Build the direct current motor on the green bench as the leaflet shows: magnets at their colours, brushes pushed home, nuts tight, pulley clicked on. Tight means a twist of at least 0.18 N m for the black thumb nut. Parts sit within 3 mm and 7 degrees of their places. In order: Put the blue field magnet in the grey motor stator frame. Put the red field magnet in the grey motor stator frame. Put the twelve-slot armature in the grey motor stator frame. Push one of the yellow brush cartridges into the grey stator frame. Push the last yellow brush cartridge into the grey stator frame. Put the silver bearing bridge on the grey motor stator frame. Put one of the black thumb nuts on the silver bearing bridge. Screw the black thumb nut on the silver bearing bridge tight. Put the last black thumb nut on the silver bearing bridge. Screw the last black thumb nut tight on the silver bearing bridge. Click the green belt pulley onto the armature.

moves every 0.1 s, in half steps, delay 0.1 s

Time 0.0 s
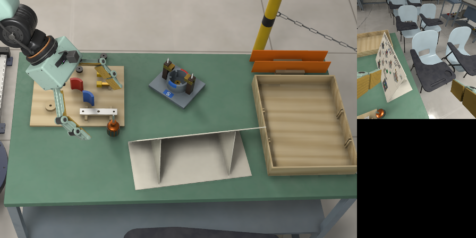C556 R479830467565572475461503408176e350684523

hold
B500498501
B500492505
B500483511
B500473517
B500464522
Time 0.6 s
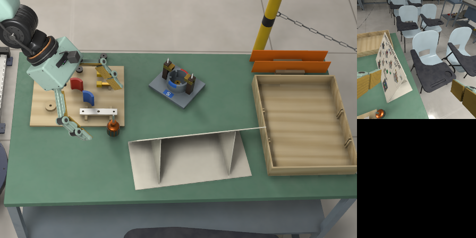C556 R480830467565572476462503408176e350684521

B499457527
B498450532
B497443536
B495438539
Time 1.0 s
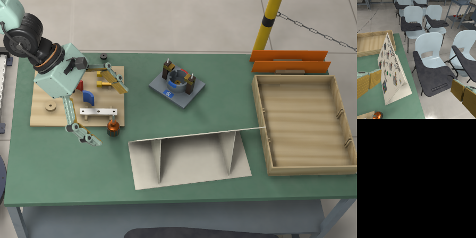C556 R486830463566572480469503405176e353684508

B493434541
B490431543
B488429545
B486428545
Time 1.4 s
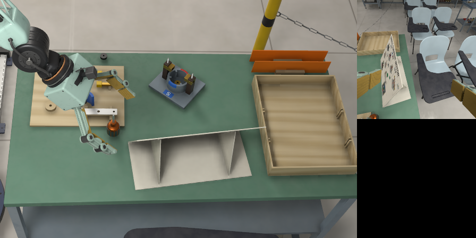C556 R494830458568572488480503402176e356684487

B484430545
B482433544
B481436542
B480440539
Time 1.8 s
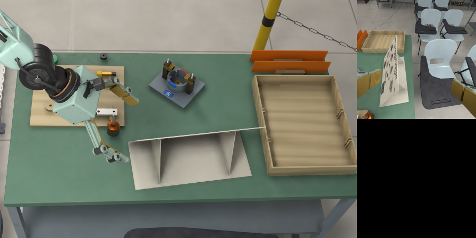C556 R499830453569572497492503400176e359684464

B480446536
B481453532
B482460528
B485468523
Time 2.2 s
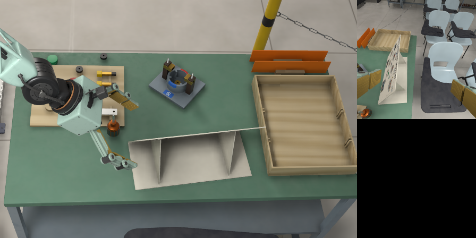C556 R501830449569572504502503400176e361684445

B488475518
B492483512
B495491506
hold
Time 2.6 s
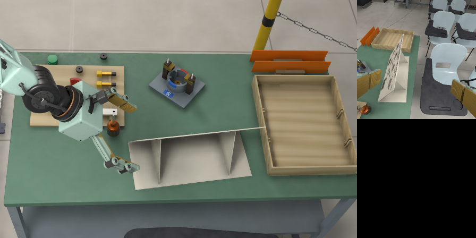C556 R501830448569572508508503400176e362684436

hold
hold
hold
R499502504500500500460
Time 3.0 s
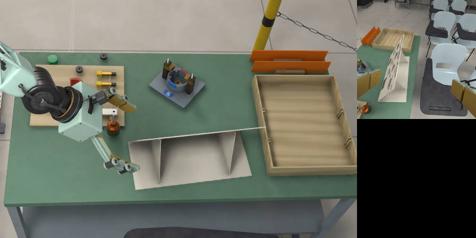C556 R501830447569572509509503400176e362684435

R492512518501500503460
R483524539504500508460
R471536562504502512460
R465548581507502517460
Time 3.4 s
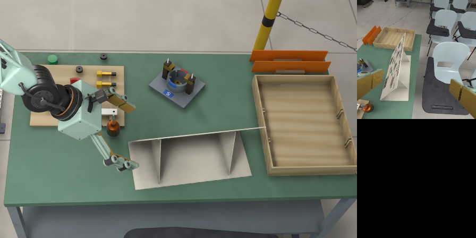C556 R500833451567574509509505400163e362684437

R458554596508504520460
R457558599508506521460
R454560603507508523460
R452564606507510523460
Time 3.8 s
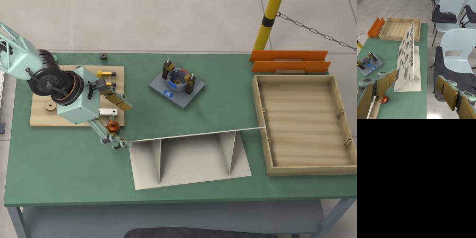C556 R492842467558581511504511401106e366686442

R452564608509512524460
R450564608509514524460
R453564605508514526472
R454562603506514525500
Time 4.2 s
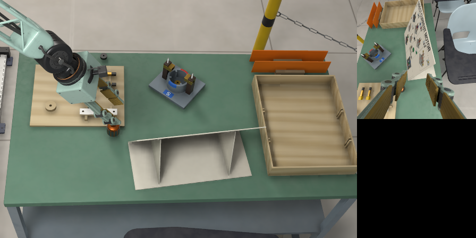C556 R484853487546588510492515401048e373689453

R454560601506514527500
R455560599506516527500
R456562597504516527500
R456562595503516524500
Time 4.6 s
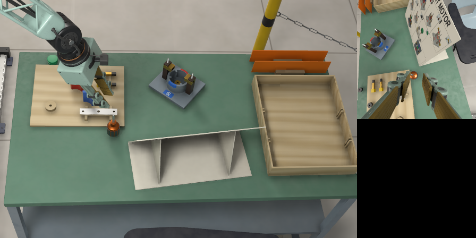C556 R475865508531595507478515404035e381695466

R458562596503516524500
R459562594501516523500
R459566592501514521500
R460570590499512521500
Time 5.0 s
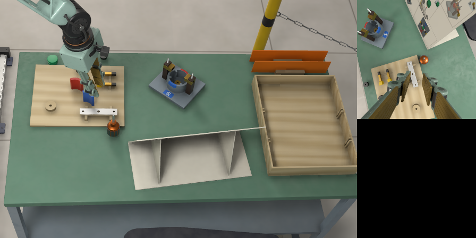C556 R467878527516599504464509407035e390704482

R465576581498512518500
R470580572498510518500
R478572548500508513500
R491558522502506507500
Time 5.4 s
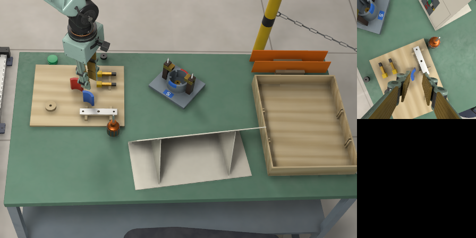C556 R459893544504600499455501411035e399716498

R497532503503502503500
R501512498
hold
R502500501
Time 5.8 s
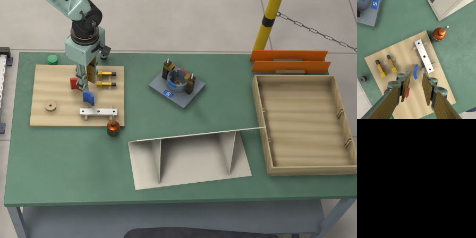C556 R458901546500600499453499412035e403721503

hold
hold
R500520500
R500542500
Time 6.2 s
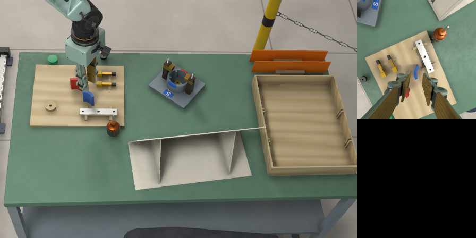C556 R458901547500600500453500412035e403721502

R500562500
R500564500
R500552500
R500536500
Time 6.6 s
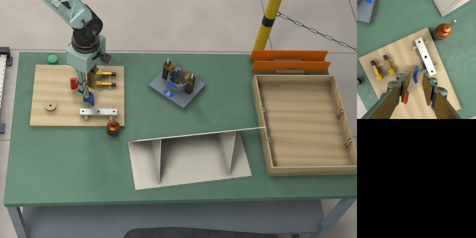C556 R458911546500600500453499412035e408728507

R500516500
hold
hold
hold
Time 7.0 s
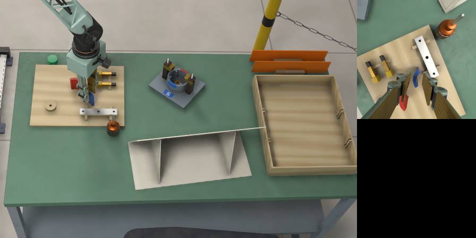C556 R458916547500600500453500412035e410731508

hold
R500500500500500500473
hold
hold
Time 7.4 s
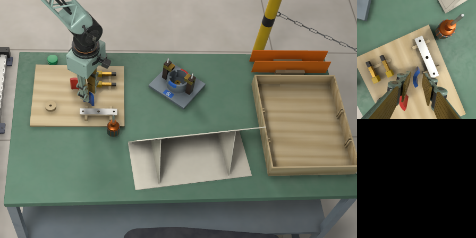C556 R458916547500600500453500412029e410731508

hold
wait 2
R500496500
R500480500
R500460500
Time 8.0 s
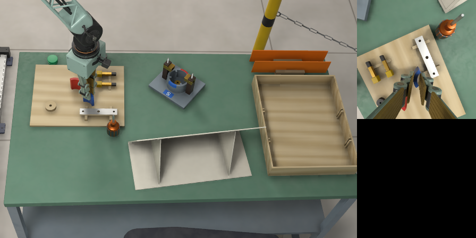C556 R458916547500600500453500412015e410731508

R500450500
R500454500
R500472500
hold
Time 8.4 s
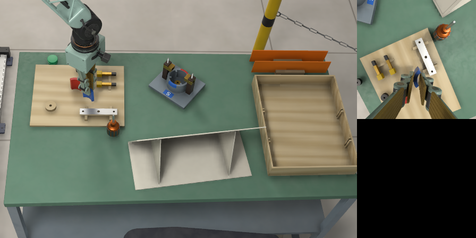C556 R458908547501600500453500412015e406725505

hold
hold
R519494506500516500500
R541490511503536499500
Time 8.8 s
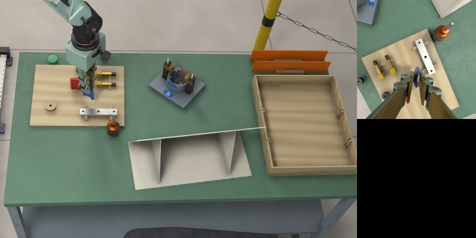C556 R458906547500600500453500412015e406724505

R562486516502558501500
R573484520503574499500
R577484521501584498500
R573484520501586498500
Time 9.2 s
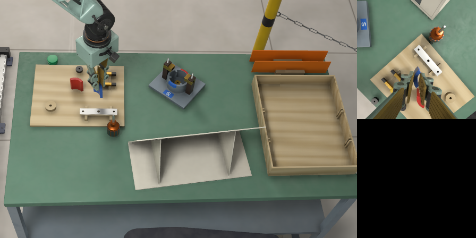C556 R469904549500600500424500435015e410728504

R570486519501586498500
R566484517501586496500
R564486517501586498500
R562486516501586498500
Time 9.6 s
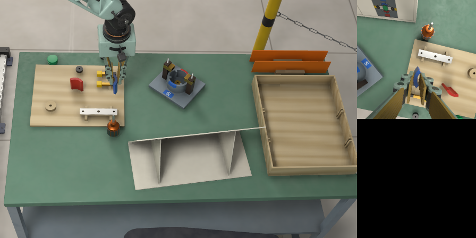C556 R484901553499600500400499492015e416733504

R561486518501586498500
R560488517501586498500
R560488516501588498500
R560488516501588498500
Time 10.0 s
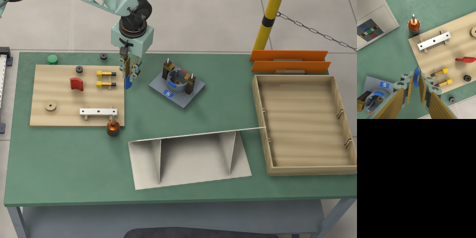C556 R495898556499600500411499545015e421739505

R562488516501586498500
R563488519501586498500
R564490517501586498500
R568490518501586496500
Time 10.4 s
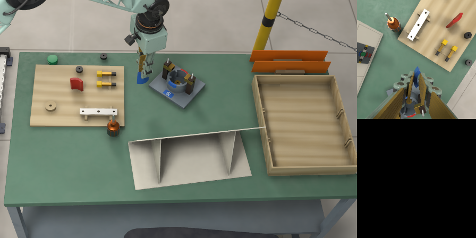C556 R509895560498600500461500592015e428746506

R572490519501586496500
R575490521501586496500
R581496522504586495500
R581504522504578493500
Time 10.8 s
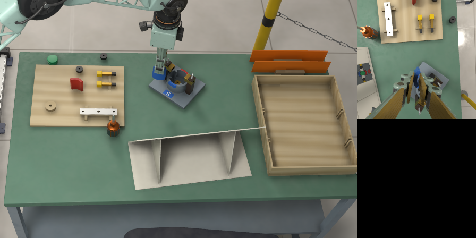C556 R523893564499600500522500598015e435756507

R558522517504554495500
R529536507504528495500
R508528502
R500508500
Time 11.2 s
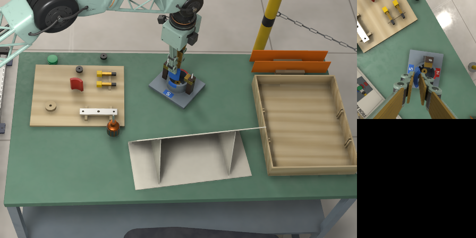C556 R535897567500600501559499581015e441768509

hold
hold
hold
R503502503497498501500
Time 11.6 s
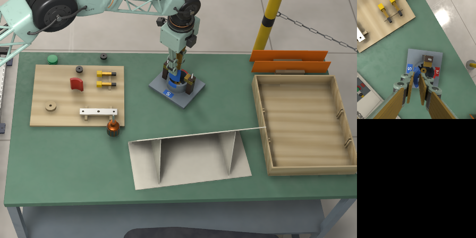C556 R536898567503600502559497580015e441766508

R508502509497496501500
R508502509
R503500503
hold
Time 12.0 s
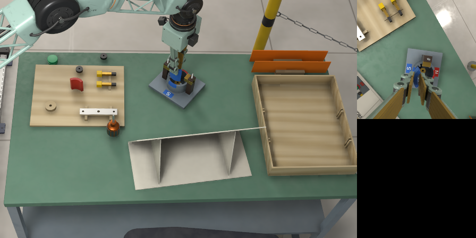C556 R536898568501600501558499581015e442770510

hold
hold
R500510500
R502520501
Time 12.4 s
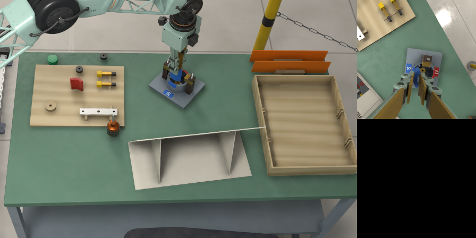C556 R537898568502600501558498582015e442769510

R502526501
R500522500502500501500
R500516500
R500512500
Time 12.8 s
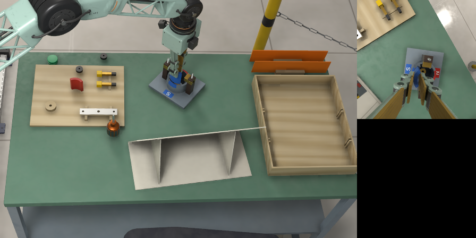C556 R537903568501600501558498582015e443772510

hold
hold
hold
hold
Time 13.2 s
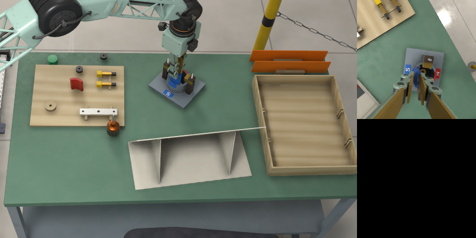C556 R537904568501600502558498581015e443773510

R500514500
R500530500
R500544500
R500544500
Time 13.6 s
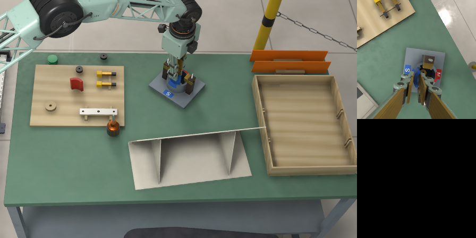C556 R537908568501600502558498582015e444774510

R500534500
R500522500
hold
R500502500
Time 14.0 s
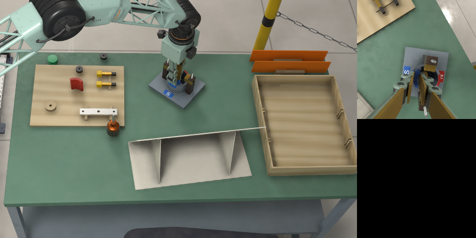C556 R537915568501600502558498581015e445778511

hold
hold
R500502500500500500519
hold
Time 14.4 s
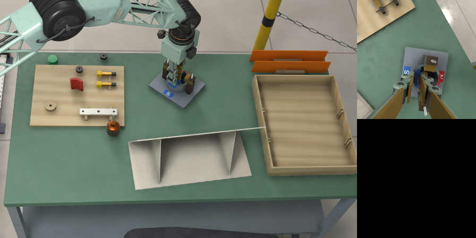C556 R537915568501600502558498582015e445778511

hold
hold
hold
hold
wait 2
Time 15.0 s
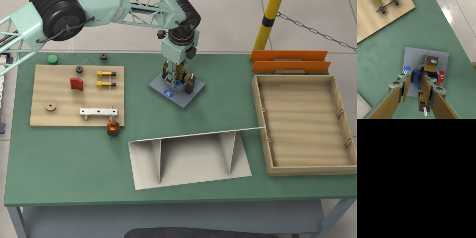C556 R537915568501600502558498582034e445778511

R500490500
R500470500
R496446499
R490428499501498498500
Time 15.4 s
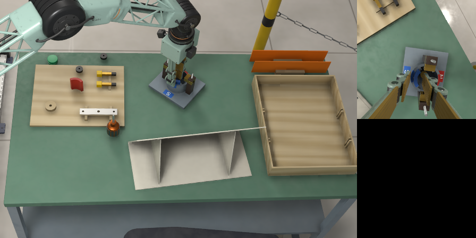C556 R537913568501600502558498582035e445777511

R467424498501496498500
R438428496501492498500
R411442494498490499500
R398456492497488501500
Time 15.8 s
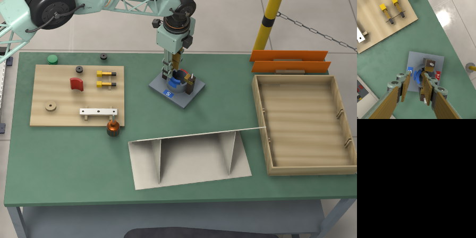C556 R530898567503600503555496583035e438762508

R391470492497486503500
R387480490496486505500
R387486492496484505500
R387494492496484505500
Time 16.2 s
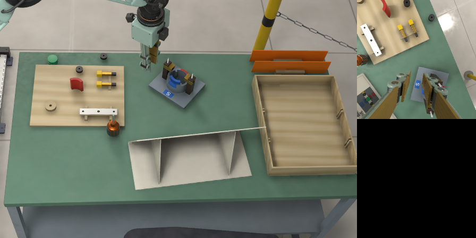C556 R509891566505600503548495588035e424742507

R387496490498484506500
R387500492499484504500
R387504490499482504500
R385508492496482505500
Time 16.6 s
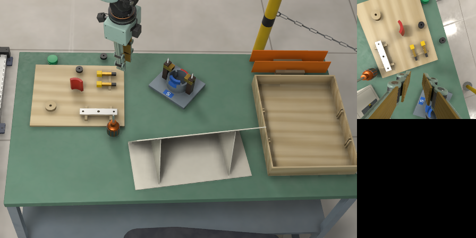C556 R486890564504600503537496593035e411730506

R387512490496484505500
R387514492496484505500
R389518491496484507500
R396526491496484507500
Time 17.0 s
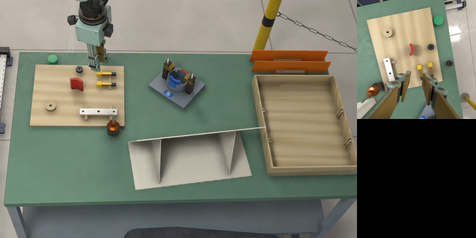C556 R463892563504600502526497597035e399721507

R418536492496488507500
R453540497498492508500
R485534501
R498520499
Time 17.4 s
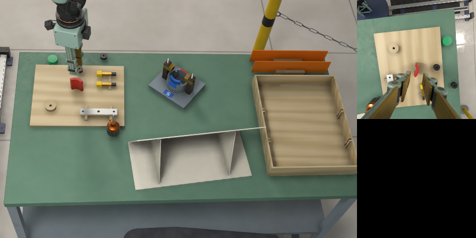C556 R446898561502600501517499599035e394720510

hold
hold
hold
hold
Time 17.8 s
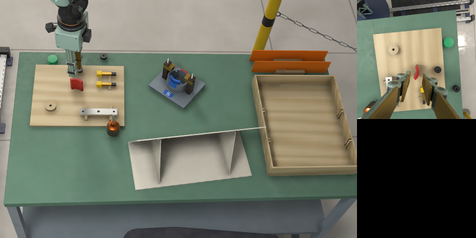C556 R446901561500600500517500599035e396722511

hold
R500520500
R500540500498500499500
R501562503
R499564502
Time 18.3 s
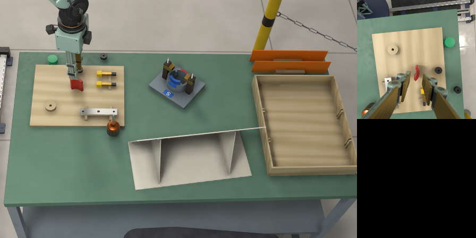C556 R446905561499600500517500599035e398724513

R500554500
R498536499
R500516500
hold
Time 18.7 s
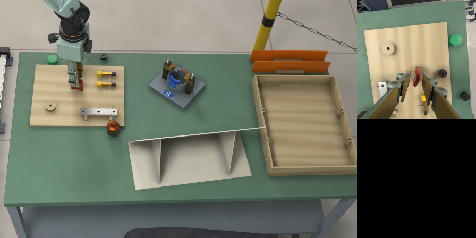C556 R446916561499600499517501599035e402731518

hold
hold
hold
R498500499501500498473
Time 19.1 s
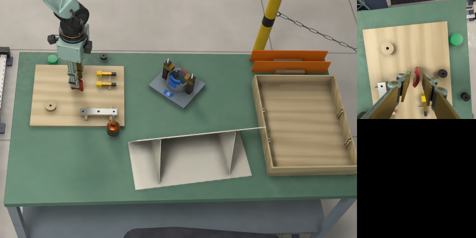C556 R446916561500600499517501599035e402731518

hold
hold
hold
hold
